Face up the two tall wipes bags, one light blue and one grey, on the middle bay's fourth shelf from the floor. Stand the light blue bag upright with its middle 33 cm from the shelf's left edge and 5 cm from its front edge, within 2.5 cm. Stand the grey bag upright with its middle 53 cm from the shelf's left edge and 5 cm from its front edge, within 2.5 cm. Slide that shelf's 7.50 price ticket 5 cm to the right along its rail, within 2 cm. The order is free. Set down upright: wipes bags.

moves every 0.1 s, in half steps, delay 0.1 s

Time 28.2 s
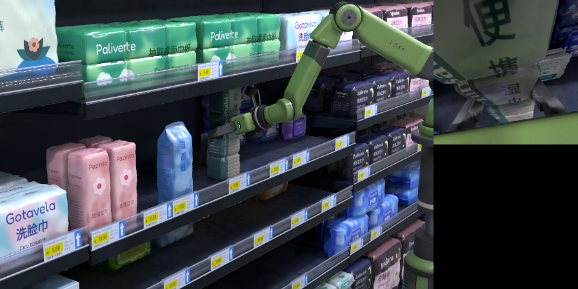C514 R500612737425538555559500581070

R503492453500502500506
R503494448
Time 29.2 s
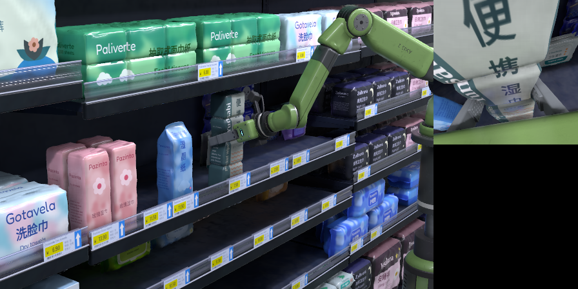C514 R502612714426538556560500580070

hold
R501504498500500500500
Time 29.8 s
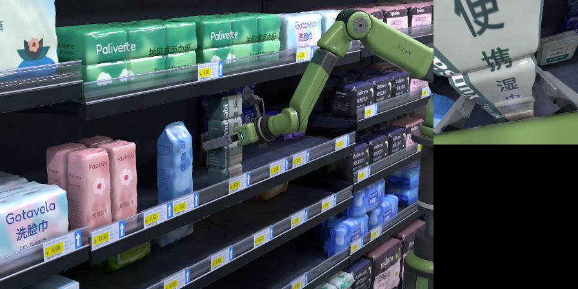C514 R501614713426537556560500580104

hold
hold
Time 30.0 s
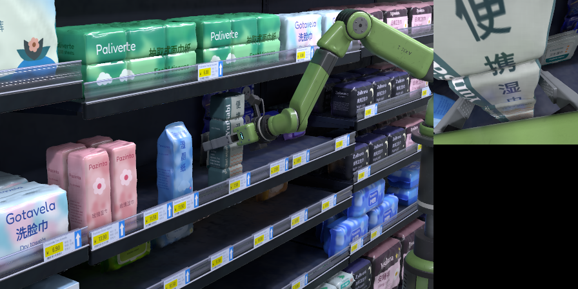C514 R502614713426537556560500580104

R512498493496498494500
R524496483493496488500
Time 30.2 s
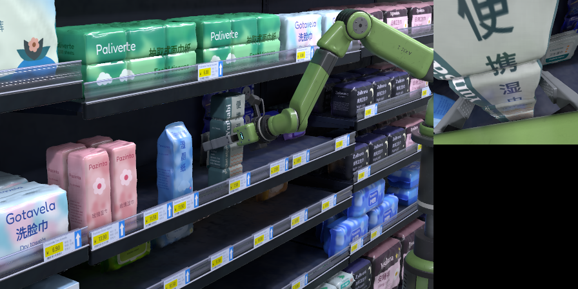C514 R502614713426538556560500580104

R536494475490494480500
R545494471485492475500
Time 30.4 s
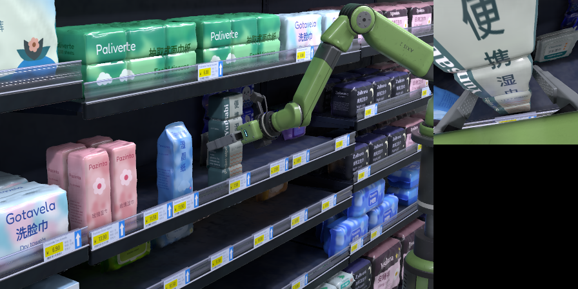C514 R505613711428544553559499581104

R552492467484492474500
R555492469484492474500
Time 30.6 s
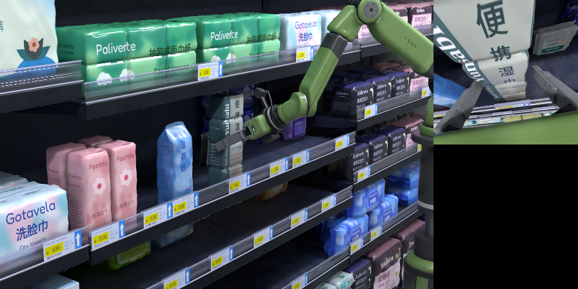C514 R510612707431554548556498583104

R557492470484492474500
R559494471484492474500
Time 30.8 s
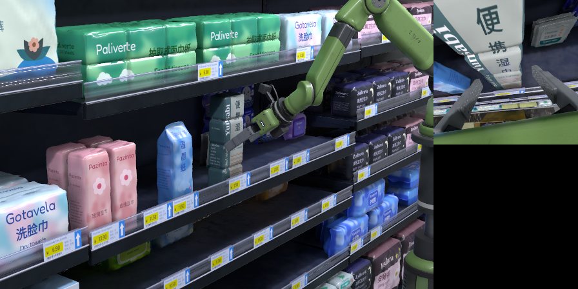C514 R517611704435563542553498585104

R558494473484492474500
R553494477485492477500
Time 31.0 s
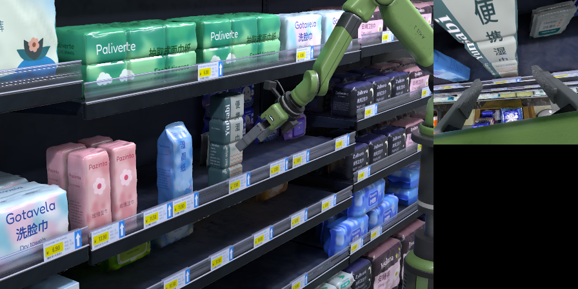C514 R522611702439569538551498586104

R540494482488492483500
R527496486492494489500
